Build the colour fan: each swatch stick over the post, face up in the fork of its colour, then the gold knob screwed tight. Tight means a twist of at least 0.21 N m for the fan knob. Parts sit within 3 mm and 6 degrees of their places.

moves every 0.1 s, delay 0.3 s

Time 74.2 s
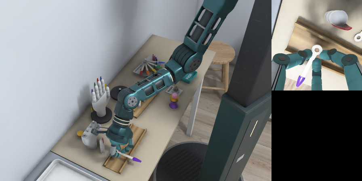C544 R479736410500600500550500587012t500481653i513508652m492504652e542658458

R505486522500497500500
R506482528500496500500
R508478537500495500500
R509476544501494500500
R510475548501494500500
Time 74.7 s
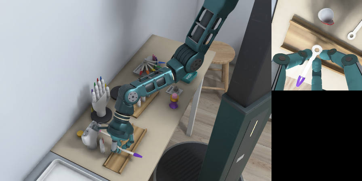C544 R480733415500600500548500588012t500481653i513508652m492504652e545661462

R510475551501493500500
R511476552501493501500
R511478553501493502500
R512481554501493502500
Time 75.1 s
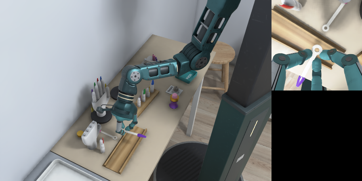C544 R484723432499600500541500591012t500481653i513508652m492504652e553665471

R512483555501493503500
R512485556501493505500
R511487556502493507500
R512491556503492507500
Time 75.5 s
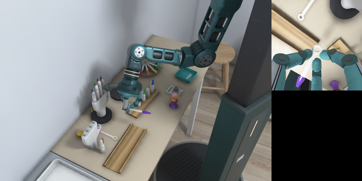C544 R488714453496600500531501595012t500481653i513508652m492504652e561667477

R512493556504492507500
R512496555506493507500
R511498554507494507500
R511501554508494507500
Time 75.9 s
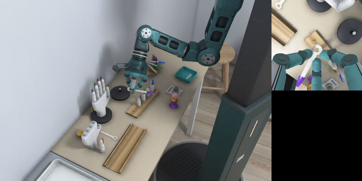C544 R493709476487599501521502598012t500481653i513508652m492504652e567667480

R512502555510494507500
R512504556512494507500
R512505557514494507500
R512507557515494505500
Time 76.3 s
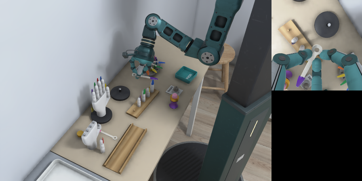C544 R498707498476597507512496599012t500481653i513508652m492504652e570668481

R512509557515494503500
R511512557513495499500
R510515556510495495500
R509519553506496492500
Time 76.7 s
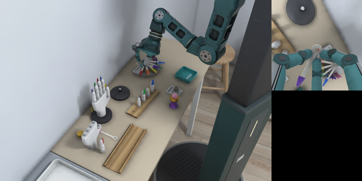C544 R503709521465591521505479598012t500481653i513508652m492504652e571668482

R509522548502496490500
R508522541499496489500
R506520534496496489500
R504517525493498489500
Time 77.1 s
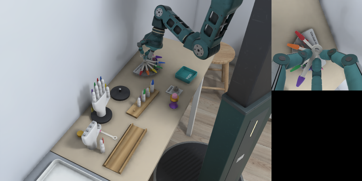C544 R507715543467590530496467594012t500481653i513508652m492504652e565666491

R502515518491499489500
R501514512489499490500
R500514508488499490500
R500514505489499491500
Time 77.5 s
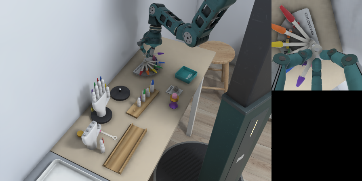C544 R510724557480595524486473595012t500481653i513508652m492504652e556661506

R500512502491500493500
R500507500495500496500
hold
hold
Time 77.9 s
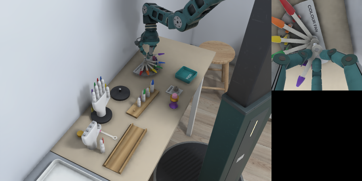C544 R511729561493599509482490598012t500481653i513508652m492504652e547651521

hold
hold
R501501500
R501502500
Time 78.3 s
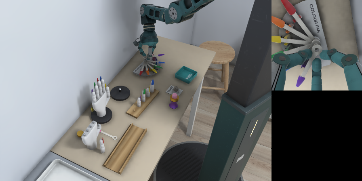C544 R511731561497600504482495598012t500481653i513508652m492504652e543646526

R501503500
R500503500
R500504500
R500504500
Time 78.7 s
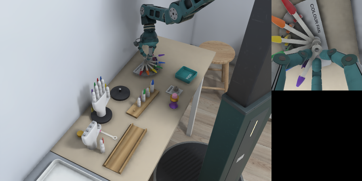C544 R511732561497600504482495598012t500481653i513508652m492504652e543646526

R500504500
R500503500
R500502500
hold
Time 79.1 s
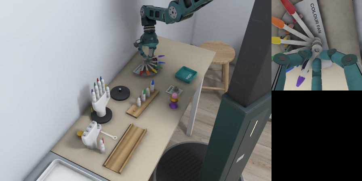C544 R511733561497600504482495598012t500481653i513508652m492504652e543645527

hold
hold
Rm501499499
Rt500501499i501501500m497502500
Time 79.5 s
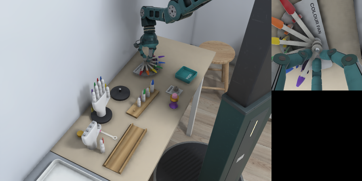C544 R511734561497600504482495598012t500481653i513508652m492504652e542644527

Rt500498499i504502500m491505500
Rt500497499i506503500m489506500
Rt500497499m490506500
Rt500498500m495503500
hold
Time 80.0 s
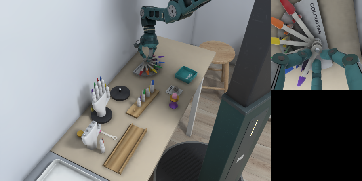C544 R511734561497600504482495598018t500480653i515509652m488507652e542644527

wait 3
R500495500502500501500
R500489500504500503500
R501484498508500506500
R503482496511500509500
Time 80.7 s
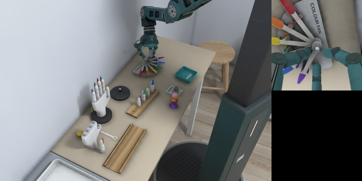C544 R511734561497600504482495598028t500478652i519511652m481511652e542644527

R506481492514500511500
R508480490516500513500
R510481488515500512500
R510483486512500510500
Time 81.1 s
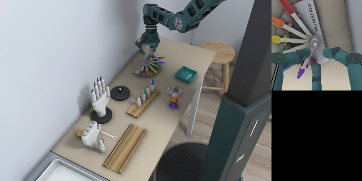C544 R511728561489598514483484597028t500478652i519511652m481511652e550655516

R509486487508500506500
R507490490505500504500
R504494495503500502500
hold
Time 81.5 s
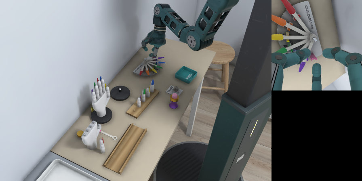C544 R515720557474591533487463592028t500478652i519511652m481511652e562665498

hold
hold
hold
Rt500499501i501501501m499501501
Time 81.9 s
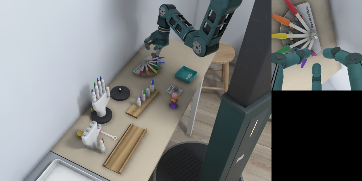C544 R516717554471588538488458590028t500478652i519511652m481511652e566666492

Rt500488504i511506504m489506504
Rt500469506i529517506m471517506
Rt500449502i542524502m458524502
Rt500454497i543525496m457525496
Rt500470494
Rt500484495
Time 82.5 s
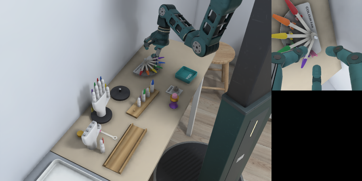C544 R516717554471588538488458590053t500465657i530517656m470517656e566666493

hold
hold
hold
R501499495502498500500t500512500i496498500m504498500
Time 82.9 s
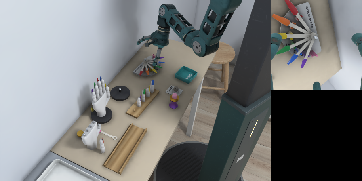C544 R516717554471588538488458590148t500418653i571541653m429541653e566666493

R503498488505495501500t500514500i491495500m509495500
R507495479507492501500t500512500i490494500m510494500
R510492473508490500500t500508500i491495500m509495500
R513489468509487500500t500506500i491495500m509495500
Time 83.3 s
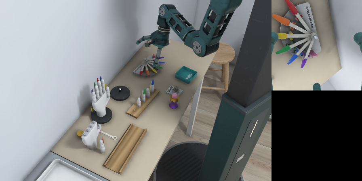C544 R516717553470588538488457589148t500416653i572541653m428541653e566666492

R514487466509486500500t500505500i490494500m509495500
R514486469508488500500t500505500i490494500m509495500
R512487475507490499500t500506500i490494500m509495500
R510491483505493499500t500507500i490494500m510494500
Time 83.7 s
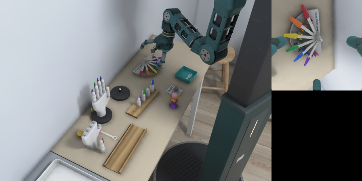C544 R520714543464583543476448582121t500431653i560534653m441534653e574668480

R507494488503496499500t500508500i490494500m510494500
R503497494501498500500t500508500i490494498m510494500
Rt500508500i490494493m510494495
Rt500508500i490494489m510494490
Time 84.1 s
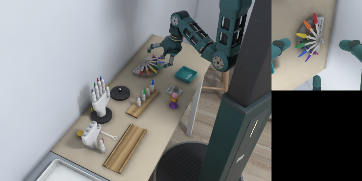C544 R525709533458579545464440572098t500438653i547527653m452528653e583667469

Rt500509500i489494486m510494486
Rt500512494i490494490m510494488
Rt500512490i491495495m509495493 B500500501
Rt500511486i493496498m508495497 B501500506
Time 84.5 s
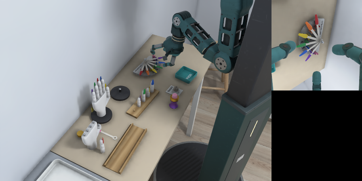C544 R526708531458579545463439570071t500448653i534520646m465520648e584666467

Rt500511489 B501500515
Rt500510494 B502500526
Rt500508497 B503500537
Rt500506499 B504500546
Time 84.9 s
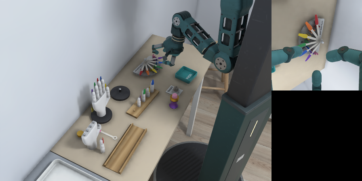C544 R525708531457579545462440570044t500463643i523513637m476514637e584667467

Rt500495503i499499500m501499500 B505500554
Rt500495502i500500501m500500501 B505500562
R500500499t500503499i500500501m500500501 B506500569
Ri501500500 B506500575
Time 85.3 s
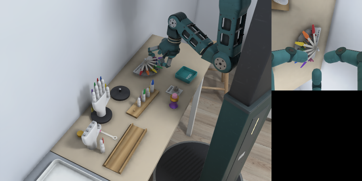C544 R519708526453579541456440566032t500474636i521512636m479512636e583667468

R500500499m500500499 B507500579
Rm500500499 B507501582
B508501585
B507501586
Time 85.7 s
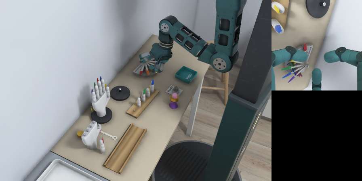C544 R506708513447579531444440557032t500475637i520512637m479512637e580666469

B507501587
B507501585
R500500499 B508501583
B507501579
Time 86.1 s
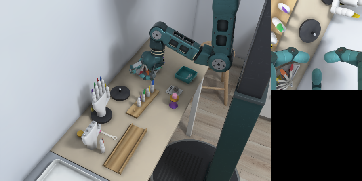C544 R494708495441579518432440542031t500477636i521512637m480512636e577666469

B506501574
B506500568
B505500560
B504500553
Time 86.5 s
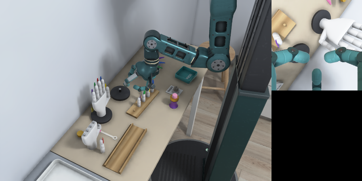C544 R487708474438579503424440525031t500477636i521512637m480512636e574666469

R500500501 B504500545
B503500536
B502500525
B501500515
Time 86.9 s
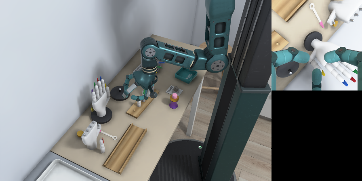C544 R485708458439579492421440511031t500477636i521512637m480512636e571666468

R500499501
hold
R500500501
hold
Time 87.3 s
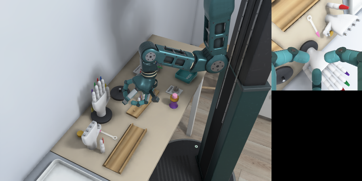C544 R485708451440579487420440505031t500477636i521512637m480512636e570666468

hold
hold
R496505499500500499500
R491511497500500497500
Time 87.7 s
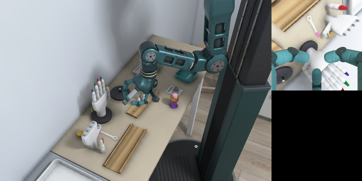C544 R485708451439579487421440505031t500477636i521512637m480512636e570666468

R487519496501500495500
R484526494501500492500
R480532492502499489500
R476536490502499486500
R475537489503499484500
